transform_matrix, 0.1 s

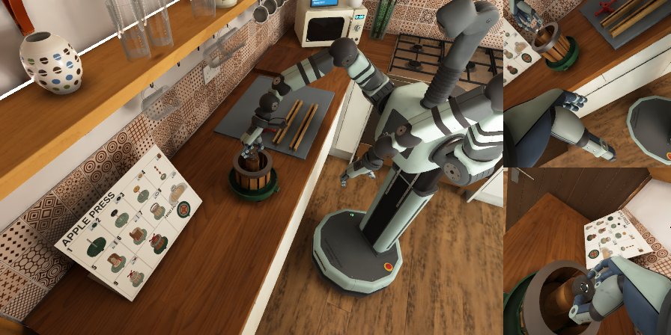R 624 -167 182, -2 16 -99, 97 25 2, 22, tips 13 15 91, 14 63 92, 6 38 53, -9 36 47. L 303 54 161, -40 5 -92, -80 47 37, 81, tips 13 10 103, 18 -89 104, 3 -89 105, -11 -90 102. Base. Camera 873 524 941, -22 -62 -75, -94 34 -1
right matrix: -0.254 0.967 -0.025 0.624 0.953 0.254 0.162 -0.167 0.163 0.018 -0.986 0.182; gripper: 0.022; thumb: 0.013 0.015 0.091; index: 0.014 0.063 0.092; middle: 0.006 0.038 0.053; ring: -0.009 0.036 0.047
left matrix: -0.450 -0.801 -0.396 0.303 -0.882 0.469 0.053 0.054 0.143 0.373 -0.917 0.161; gripper: 0.081; thumb: 0.013 0.010 0.103; index: 0.018 -0.089 0.104; middle: 0.003 -0.089 0.105; ring: -0.011 -0.090 0.102
base: 0.000 0.000 0.000

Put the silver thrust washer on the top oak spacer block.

right matrix: -0.253 0.967 -0.024 0.625 0.953 0.254 0.162 -0.167 0.163 0.018 -0.986 0.177; gripper: 0.007; thumb: 0.014 0.030 0.086; index: 0.017 0.047 0.086
left matrix: -0.450 -0.801 -0.395 0.303 -0.882 0.469 0.053 0.054 0.143 0.372 -0.917 0.161
